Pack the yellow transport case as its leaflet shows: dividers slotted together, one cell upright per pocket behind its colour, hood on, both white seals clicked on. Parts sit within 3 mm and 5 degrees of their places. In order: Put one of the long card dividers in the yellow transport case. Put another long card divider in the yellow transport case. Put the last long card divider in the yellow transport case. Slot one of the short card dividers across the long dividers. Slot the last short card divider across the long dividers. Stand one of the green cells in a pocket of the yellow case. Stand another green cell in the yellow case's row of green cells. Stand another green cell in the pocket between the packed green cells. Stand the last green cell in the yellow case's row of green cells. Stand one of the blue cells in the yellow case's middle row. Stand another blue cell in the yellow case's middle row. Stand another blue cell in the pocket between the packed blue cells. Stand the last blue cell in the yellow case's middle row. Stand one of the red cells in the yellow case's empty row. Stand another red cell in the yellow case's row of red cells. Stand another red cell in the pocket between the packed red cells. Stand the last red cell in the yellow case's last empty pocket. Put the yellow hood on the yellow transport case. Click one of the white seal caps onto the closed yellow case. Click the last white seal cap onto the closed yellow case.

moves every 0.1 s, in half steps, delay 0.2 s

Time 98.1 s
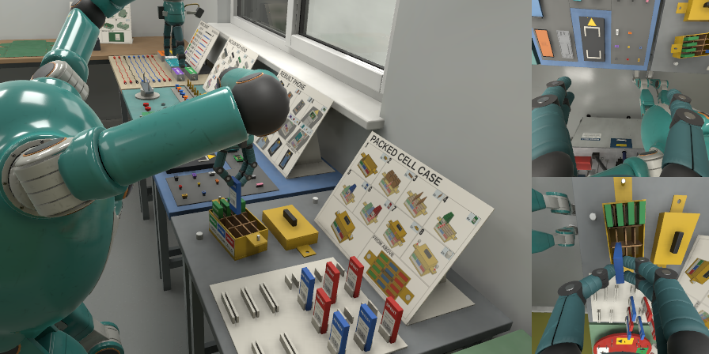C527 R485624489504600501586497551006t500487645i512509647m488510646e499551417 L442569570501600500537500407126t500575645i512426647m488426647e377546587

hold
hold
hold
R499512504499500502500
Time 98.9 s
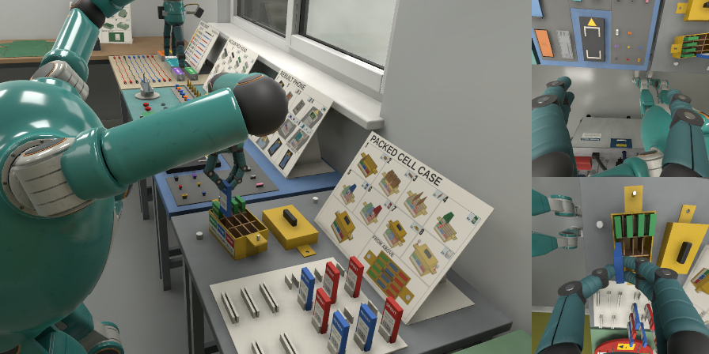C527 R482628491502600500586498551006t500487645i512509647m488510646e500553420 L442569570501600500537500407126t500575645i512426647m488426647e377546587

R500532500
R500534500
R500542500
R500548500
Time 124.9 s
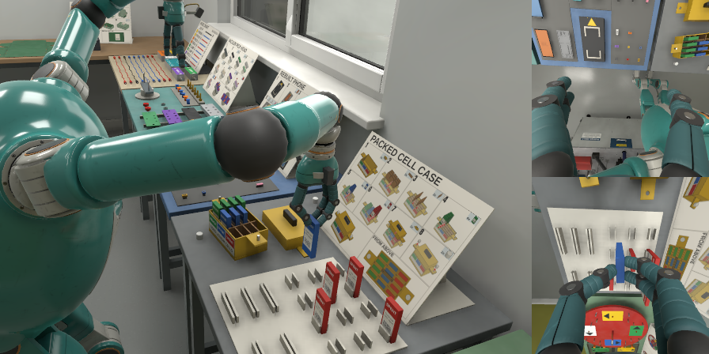C527 R529623450502600499589498545006t500488645i512511646m488510646e497552381 L442569570501600500537500407126t500575645i512426647m488426647e377546587

R442500587502498501500e507488567
R442502587500498500500e504490575
R442500587500496500500
R442500587502496501500
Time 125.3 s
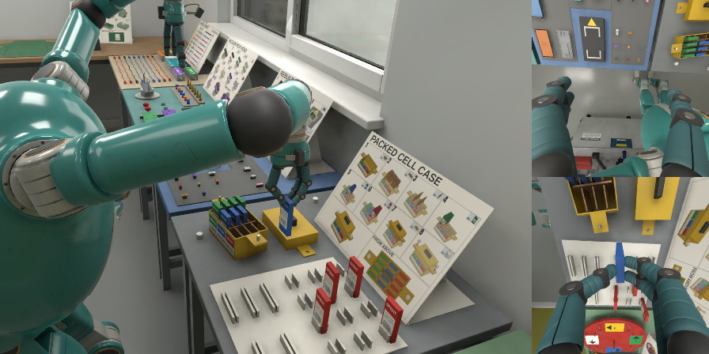C527 R515623472502600500588498547006t500488645i512511646m488510646e500550400 L442569570501600500537500407126t500575645i512426647m488426647e377547587

R443504585502496501500
R446504582
R450504575501496498500e487498571
R462506555501494498500e485494556
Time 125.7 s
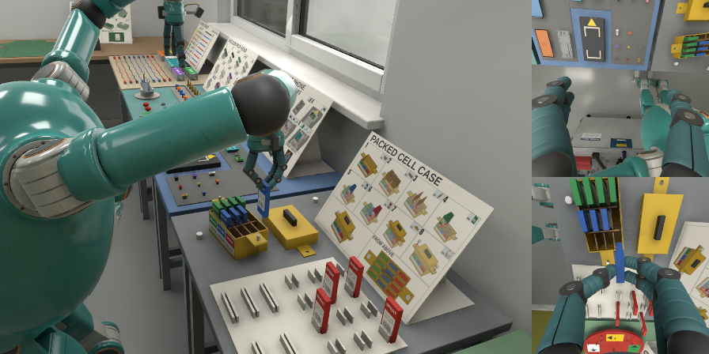C527 R504623488502600500587498549006t500488645i512511646m488510646e500550413 L442569570501600500537500407126t500575645i512426647m488426647e377547587

R474508536e491502535
R488504517502498501500e497504516
hold
hold
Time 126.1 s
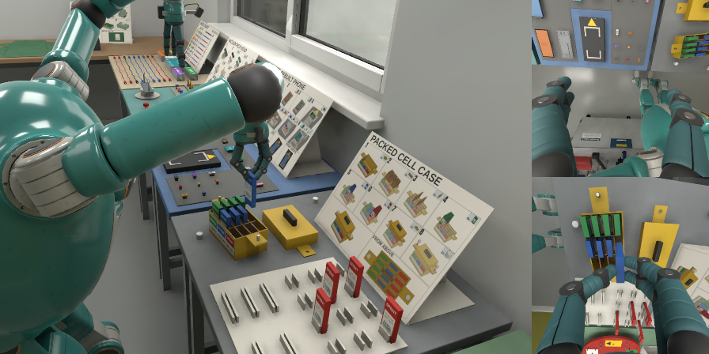C527 R497625499503600500586497552006t500488645i512511646m488510646e497550426 L442569570501600500537500407126t500575645i512426647m488426647e377547587

hold
R502510501502496501500
R503522503502492501500
R502536501
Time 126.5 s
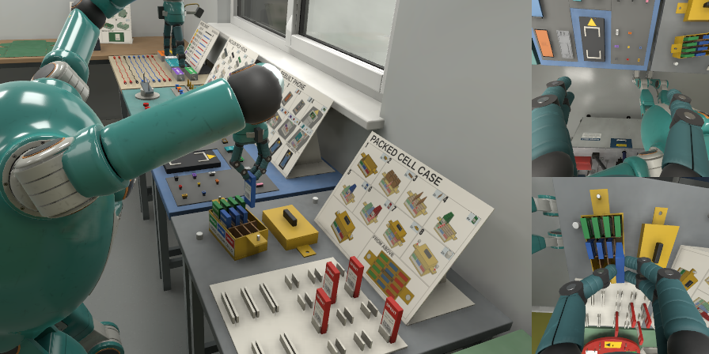C527 R497625500503600501585497552006t500488645i512511646m488510646e497550426 L442569570501600500537500407126t500575645i512426647m488426647e377547587

R500544500500498500500
R500542500
R500538500
R498540499
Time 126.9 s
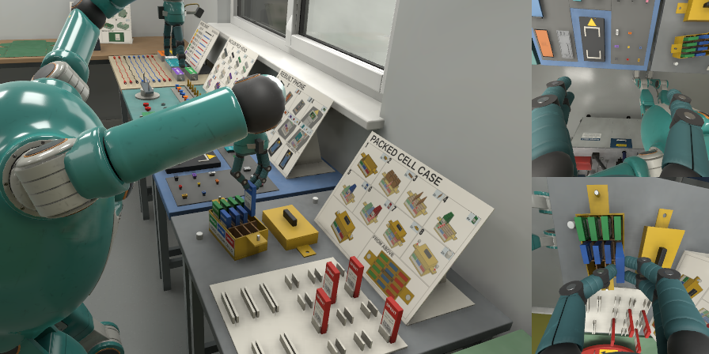C527 R497633500503600502583497555006t500488645i512511646m488510646e498554426 L442569570501600500537500407126t500575645i512426647m488426647e377547587

R499544498
R499538498e502514507
R500528500
R500514500
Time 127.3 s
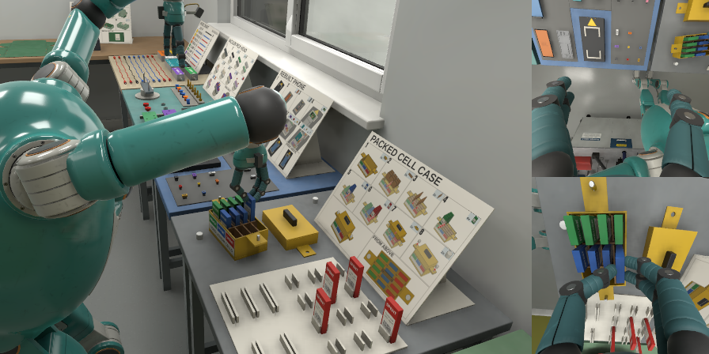C527 R497643499503600502583497555006t500488645i512511646m488510646e500560428 L442569570501600500537500407126t500575645i512426647m488426647e377547587

hold
R500500500
hold
Rt500518491i500486494m500485493
R500502500t500506497i500495498m500495498
Rt500499500i500501500m500501500
Rt500498500i500502500m500502500
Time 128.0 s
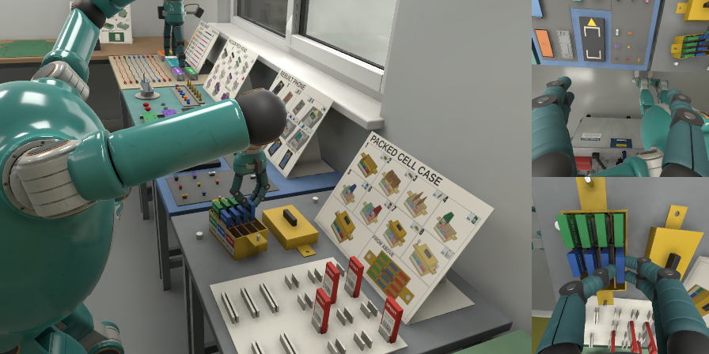C527 R497645499503600502583497555006t500488645i512511646m488510646e500560428 L442569570501600500537500407126t500575645i512426647m488426647e377547587

Rt500497500i500503500m500503500
R500494500t500496500i500504500m500504500
R500488500t500488500i500512500m500513500
R500484500t500487500i500513500m500514500
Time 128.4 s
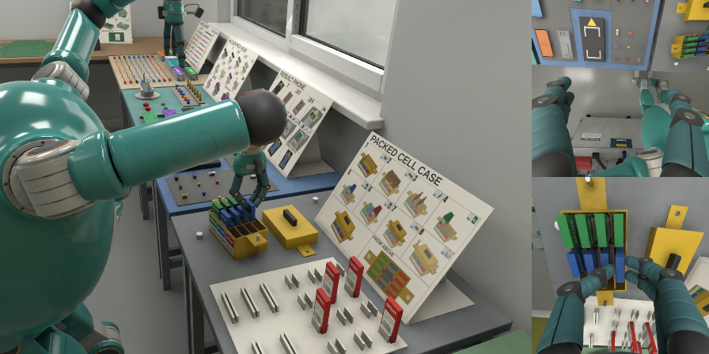C527 R497645499503600502583497555012t500484645i512514646m488513647e500561428 L442569570501600500537500407126t500575645i512426647m488426647e377547587

R501482498
R510486486
R523494472
R541500450498502499500
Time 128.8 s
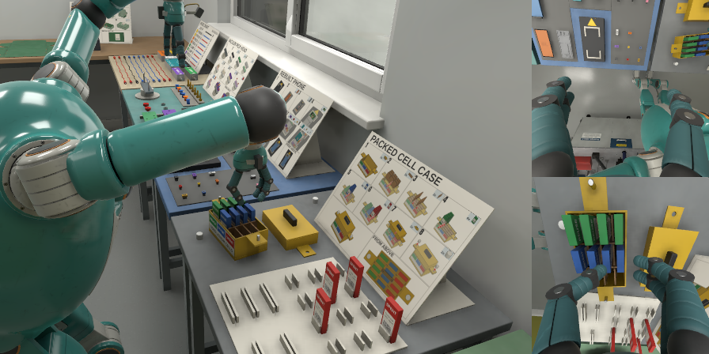C527 R497641498503600502583497555039t500471645i512527647m488527647e500559426 L442569570501600500537500407126t500575645i512426647m488426647e377547587

R555502431498504501500e513498437
R562502421499506502500e510494426
R565500417500506500500
R567500418500504500500
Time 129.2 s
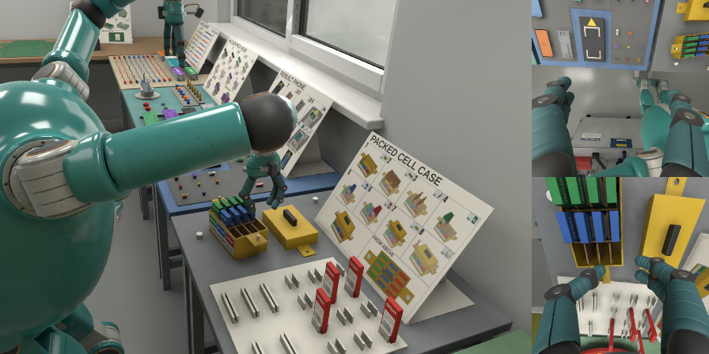C527 R508641484502600501585498553040t500471645i512528647m488528647e502558413 L442569570501600500537500407126t500575645i512426647m488426647e377547587

R565502417499504502500
R567500418498506499500e498504437
R567500418498508499500e495500442
R564502419500508500500e494502446
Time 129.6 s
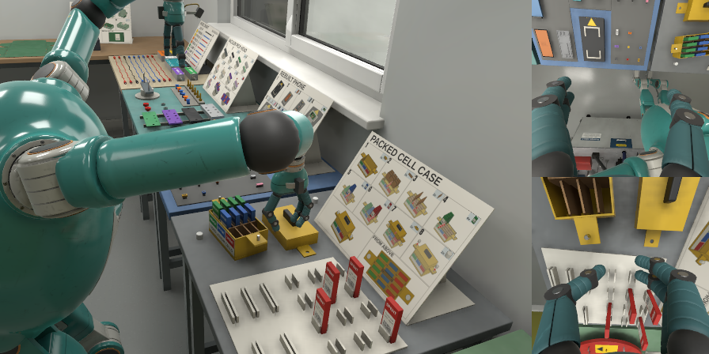C527 R523641466502600501587498550040t500471645i512528647m488528647e503559397 L442569570501600500537500407126t500575645i512426647m488426647e377546587

R564502419500508500500
R564502421498510501500
R558504428498510501500
R541504450498512499500
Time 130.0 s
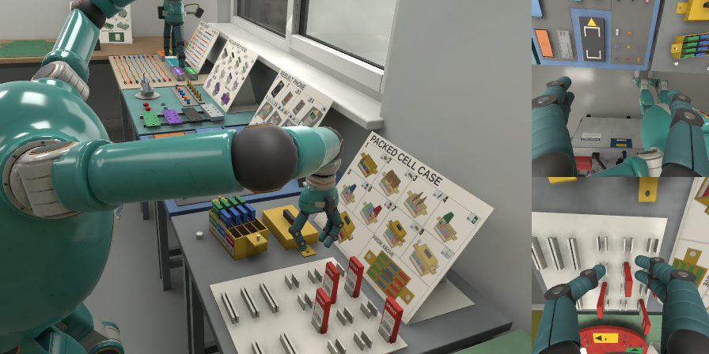C527 R535641450502600500589498545040t500471645i512528647m488528647e502560388 L442569570501600500537500407126t500575645i512426647m488426647e377547587

R523504472498512499500
R510502486
hold
hold
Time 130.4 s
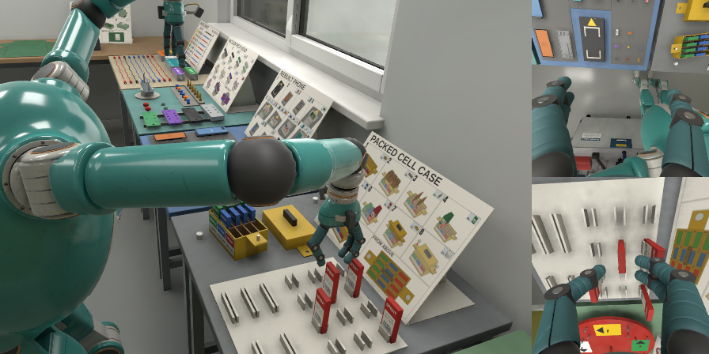C527 R543642440501600499593500537040t500471645i512528647m488528647e501562382 L442569570501600500537500407126t500575645i512426647m488426647e377547587

hold
hold
R501514502t500504500i500496500m500496500
R503528505502500501500i500495500m500495500
R503532503t500504500i500495500m500495500e505510510
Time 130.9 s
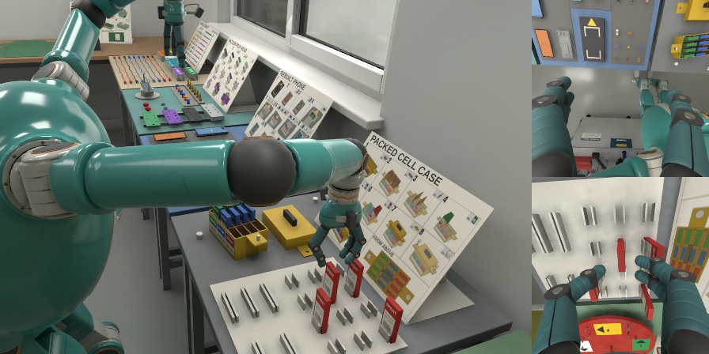C527 R543643440501600499593499538039t500471645i512527647m488527647e501563383 L442569570501600500537500407126t500575645i512426647m488426647e377547587

R501526502t500504500i500495500m500495500
R499514502500500500500t500504500i500495500m500495500
Rt500504500i500495500m500495500
Rt500504500i500495500m500495500
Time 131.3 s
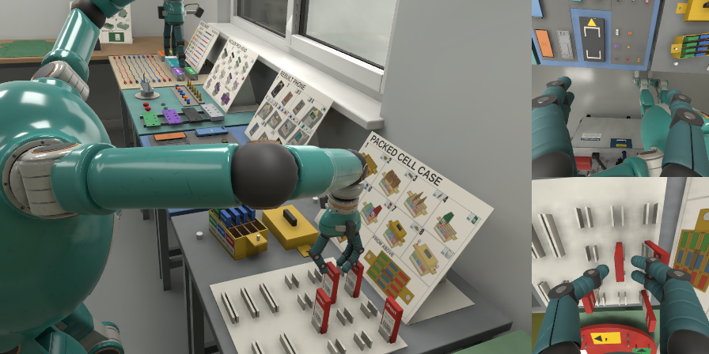C527 R543649441501600499593500538029t500476645i512522647m488522647e502564384 L442569570501600500537500407126t500575645i512426647m488426647e377546587

Rt500504500i500495500m500495500
Rt500504500i500495500m500495500
Rt500504500i500495500m500495500
Rt500504500i500495500m500495500
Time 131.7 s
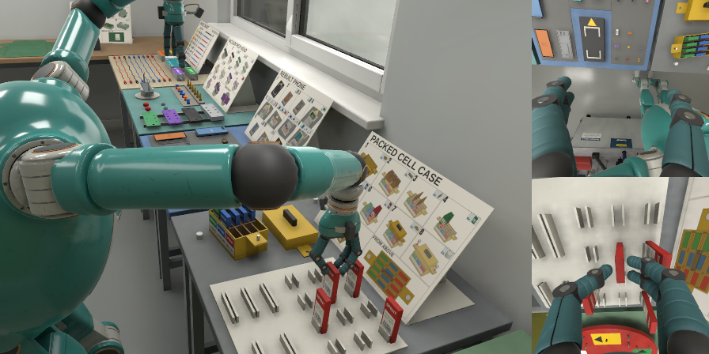C527 R543649441501600499593500537017t500482645i512515647m488515647e502565384 L442569570501600500537500407126t500575645i512426647m488426647e377547587

Rt500504500i500495500m500495500
Rt500504500i500495500m500495500
Rt500501500i500499500m500499500
R500492500t500510496i500493497m500492497
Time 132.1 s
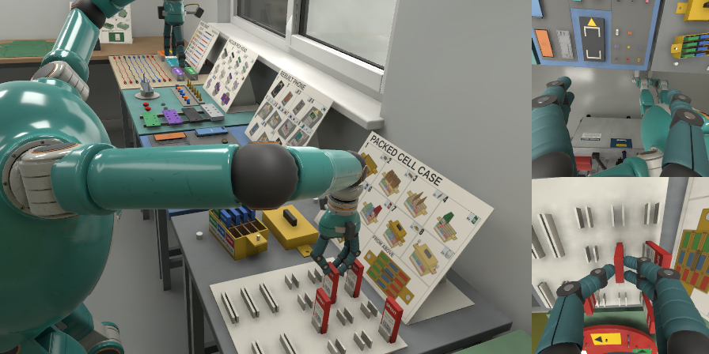C527 R543649441501600499593500537010t500485646i512511647m488511647e502565384 L442569570501600500537500407126t500575645i512426647m488426647e377547587

R500484500t500519491i500486493m500486493
R500478500t500525486i500481490m500481490
R500476500t500523487
R500468500t500524488i500481491m500481491
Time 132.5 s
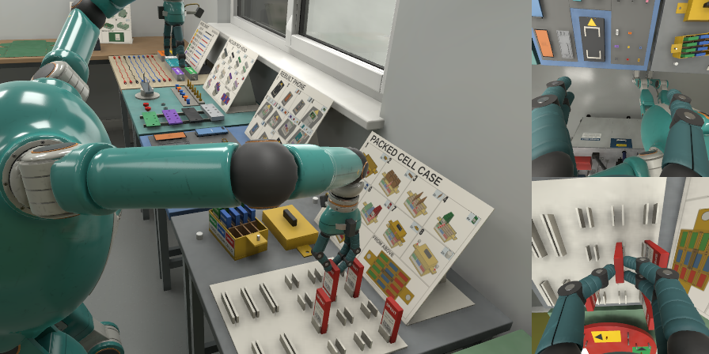C527 R543646441501600499593500537006t500487645i512510646m488510646e501564384 L442569570501600500537500407126t500575645i512426647m488426647e377547587

R495456503500498500500
R482434511500494500500t500523488
R466420523500492500500
R444430539501492498500e488456505
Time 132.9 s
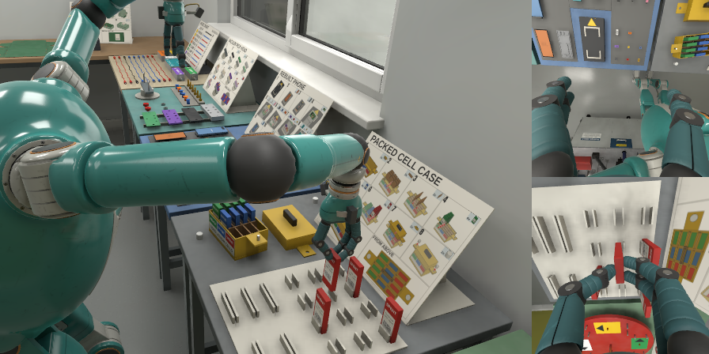C527 R542638442501600500592499538006t500487645i512510646m488510646e501561383 L442569570501600500537500407126t500575645i512426647m488426647e377547587

R426448551501492498500
R417466558500494500500
R412480561500494500500
R412492563500494500500
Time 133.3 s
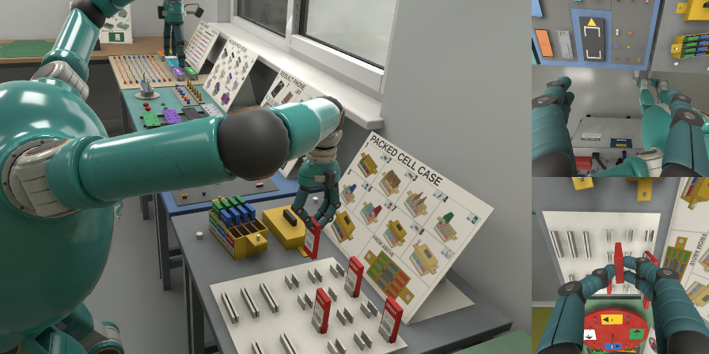C527 R529624451502600500590498544006t500487645i512510646m488510646e498553383 L442569570501600500537500407126t500575645i512426647m488426647e377546587

R412498563500496500500e500480546
R409500564500496500500
R410500562500496500500
R415502560502496501500
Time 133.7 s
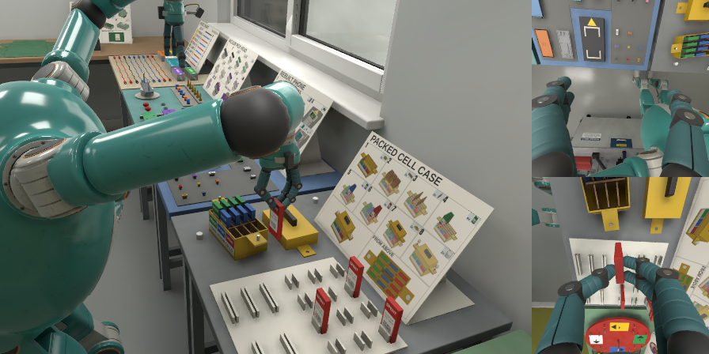C527 R507623466503600500588497548006t500487645i512510646m488510646e498548394 L442569570501600500537500407126t500575645i512426647m488426647e377547587

R420506555500496500500
R442508541500494500500e495488551
R462508528502494501500e497494530
R482506511502496501500e500502513
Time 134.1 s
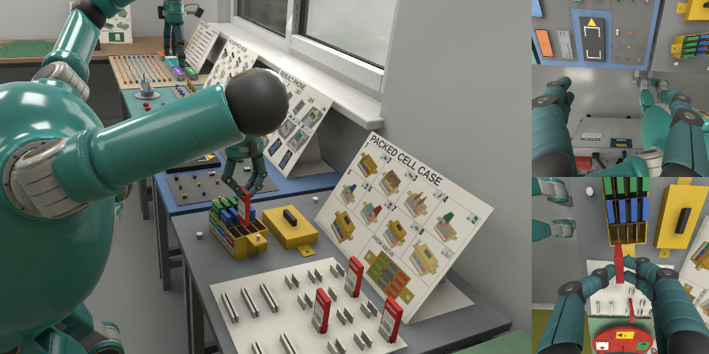C527 R492623477504600500586497550006t500487645i512510646m488510646e498546404 L442569570501600500537500407126t500575645i512426647m488426647e377547587

R495504503e501502504
hold
hold
R499512502
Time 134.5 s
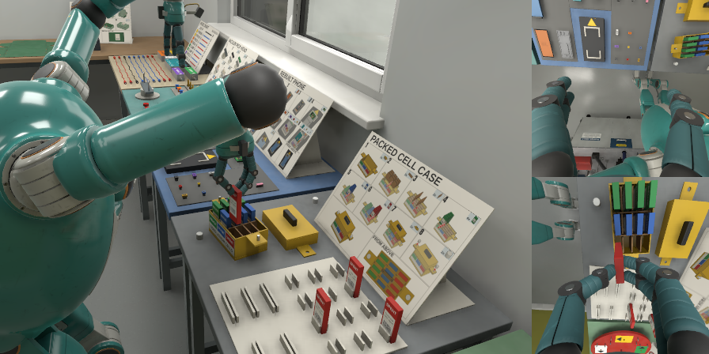C527 R489624480504600501585496552006t500487645i512510646m488510646e498545408 L442569570501600500537500407126t500575645i512426647m488426647e377546587

R499524504499500502500
R499536504
R499542502
R500538500
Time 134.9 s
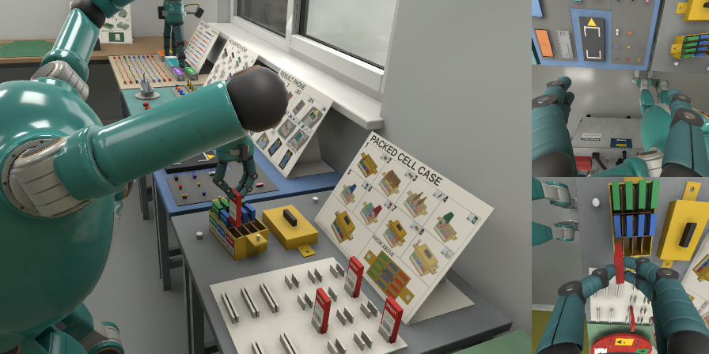C527 R488629480502600501585498552006t500487645i512510646m488510646e499548410 L442569570501600500537500407126t500575645i512426647m488426647e377546587

R501534498
R501536498
R498542499
R500546500e505516512
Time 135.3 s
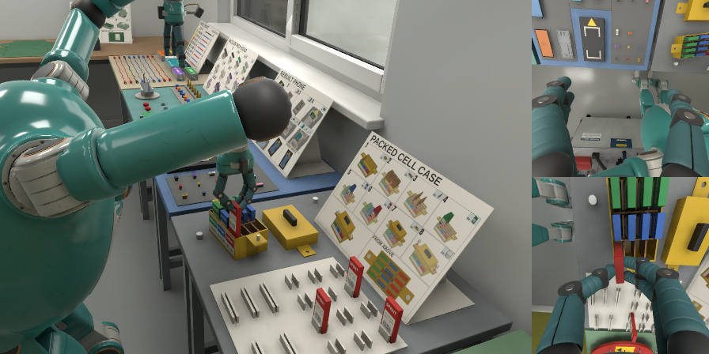C527 R488638480502600501585498552006t500487645i512510646m488510646e501552411 L442569570501600500537500407126t500575645i512426647m488426647e377546587

R500546500
R500536500
R500526500
hold
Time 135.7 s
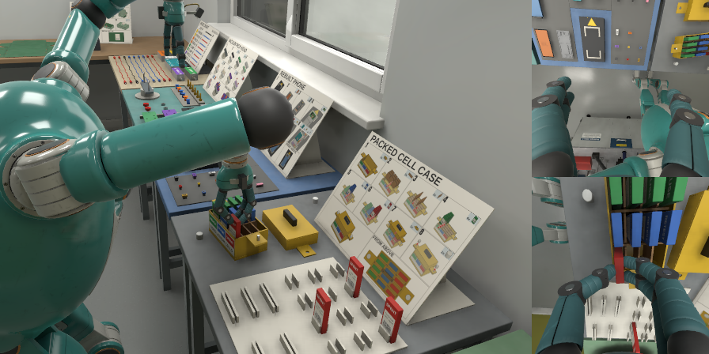C527 R488646480502600500585498553006t500487645i512510646m488510646e502555414 L442569570501600500537500407126t500575645i512426647m488426647e377547587

R500504500
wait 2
Rt500512495i500490496m500490496
R501502498t500501500i500499500m500499500
Rt500498500i500501500m500501500
R500500500500502500500t500498500i500503500m500503500
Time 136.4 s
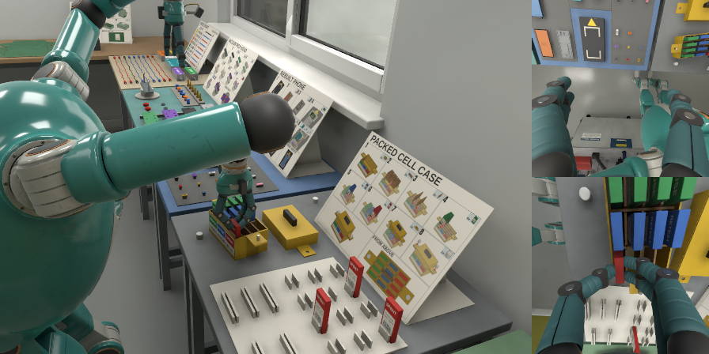C527 R488649480502600501585498553007t500487645i512510647m488510647e502558414 L442569570501600500537500407126t500575645i512426647m488426647e377547587

R500496500t500497499i500504499m500504499
R500490500t500492500i500510500m500510500
R500484500t500486500i500515500m500515500
R502478499t500490500
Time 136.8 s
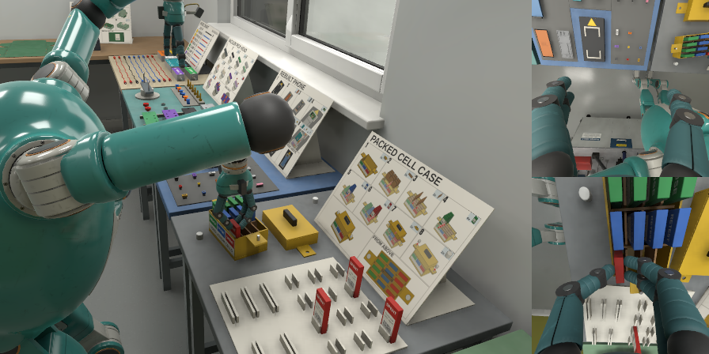C527 R488648480502600501585498552013t500483645i512514646m488514646e502557414 L442569570501600500537500407126t500575645i512426647m488426647e377547587

R512476495500502500500t500494500
R527476487500504500500
R554480475500506500500
R579484461499506502500
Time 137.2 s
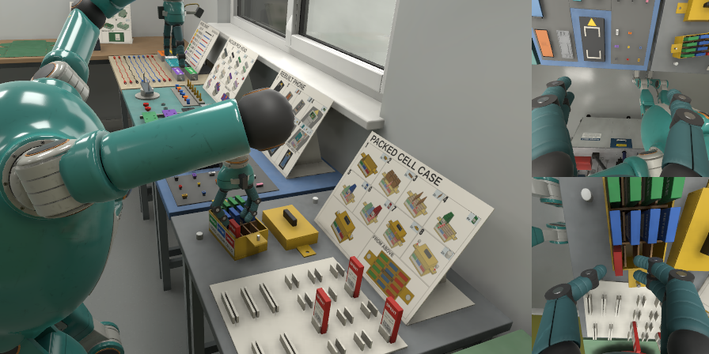C527 R490644479503600501586497551038t500472645i512527647m488527647e502555411 L442569570501600500537500407126t500575645i512426647m488426647e377547587

R591490455499506502500e501502448
R596494452500506500500
R596496452498504499500
R596498452498504499500
